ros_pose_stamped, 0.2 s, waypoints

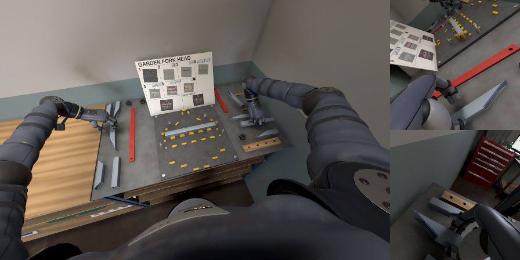R 475 -475 892, 0 -26 -97, -100 2 0, 20, tips 15 29 124, 23 63 125, 6 63 125, -10 40 61, -21 40 55. L 610 324 911, 0 0 -100, -10 99 0, 31, tips 15 -24 124, 24 -69 125, 6 -69 125, -10 -40 66, -21 -40 59. Base. Head -14 56. Camera 120 -18 1476, 54 -14 -83, -25 -97 0
right_pose: {position: {x: 0.4746, y: -0.4750, z: 0.8921}, orientation: {x: 0.694, y: -0.708, z: 0.091, w: 0.091}}
right_gripper: {position: 0.0196}
right_thumb: {thumb_x: 0.0151, thumb_y: 0.0285, thumb_z: 0.1241}
right_index: {index_x: 0.0232, index_y: 0.0632, index_z: 0.1253}
right_middle: {middle_x: 0.0058, middle_y: 0.0631, middle_z: 0.1250}
right_ring: {ring_x: -0.0101, ring_y: 0.0405, ring_z: 0.0612}
right_little: {little_x: -0.0209, little_y: 0.0397, little_z: 0.0550}
left_pose: {position: {x: 0.6098, y: 0.3242, z: 0.9112}, orientation: {x: 0.051, y: -0.999, z: 0.001, w: 0.000}}
left_gripper: {position: 0.0307}
left_thumb: {thumb_x: 0.0149, thumb_y: -0.0236, thumb_z: 0.1241}
left_index: {index_x: 0.0237, index_y: -0.0693, index_z: 0.1254}
left_middle: {middle_x: 0.0062, middle_y: -0.0695, middle_z: 0.1253}
left_ring: {ring_x: -0.0097, ring_y: -0.0401, ring_z: 0.0658}
left_little: {little_x: -0.0211, little_y: -0.0395, little_z: 0.0593}
base: {forward: 0.0000, left: 0.0000, turn_left: 0.000}
head: {pan: -0.252, tilt: 0.978}

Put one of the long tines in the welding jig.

right_pose: {position: {x: 0.4684, y: -0.4374, z: 0.9249}, orientation: {x: 0.643, y: -0.755, z: 0.084, w: 0.097}}
right_gripper: {position: 0.0046}
right_thumb: {thumb_x: 0.0170, thumb_y: 0.0500, thumb_z: 0.1173}
right_index: {index_x: 0.0216, index_y: 0.0523, index_z: 0.1220}
right_middle: {middle_x: 0.0052, middle_y: 0.0524, middle_z: 0.1207}
right_ring: {ring_x: -0.0102, ring_y: 0.0406, ring_z: 0.0589}
right_little: {little_x: -0.0210, little_y: 0.0398, little_z: 0.0542}
left_pose: {position: {x: 0.6096, y: 0.3245, z: 0.9113}, orientation: {x: 0.051, y: -0.999, z: 0.001, w: 0.000}}
left_gripper: {position: 0.0309}
left_thumb: {thumb_x: 0.0150, thumb_y: -0.0235, thumb_z: 0.1241}
left_index: {index_x: 0.0237, index_y: -0.0688, index_z: 0.1254}
left_middle: {middle_x: 0.0061, middle_y: -0.0695, middle_z: 0.1253}
left_ring: {ring_x: -0.0097, ring_y: -0.0400, ring_z: 0.0658}
left_little: {little_x: -0.0216, little_y: -0.0395, little_z: 0.0586}
base: {forward: 0.0000, left: -0.0001, turn_left: 0.000}
